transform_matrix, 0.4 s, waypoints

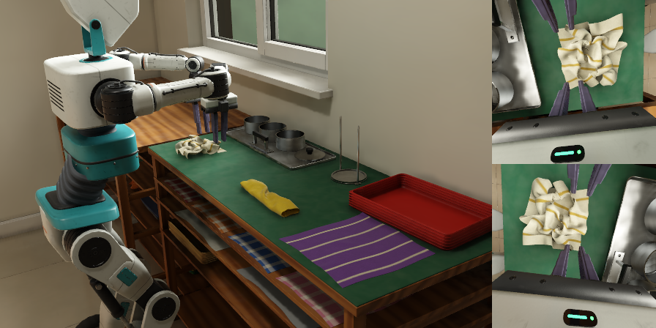R 512 82 52, 0 12 -99, 100 -3 0, 22. L 514 222 52, -1 -12 -99, -100 4 1, 23. Base. Camera -401 -1705 702, 46 81 -35, 86 -51 -5
right matrix: 0.033 0.999 0.001 0.512 0.992 -0.033 0.119 0.082 0.119 -0.003 -0.993 0.052; gripper: 0.022
left matrix: -0.037 -0.999 -0.012 0.514 -0.992 0.038 -0.124 0.222 0.124 0.008 -0.992 0.052; gripper: 0.023
base: 0.000 0.000 0.000

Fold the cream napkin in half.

right matrix: 0.027 1.000 0.003 0.514 0.993 -0.027 0.118 0.085 0.118 0.000 -0.993 0.048
left matrix: -0.029 -1.000 -0.008 0.516 -0.993 0.030 -0.118 0.224 0.118 0.005 -0.993 0.048
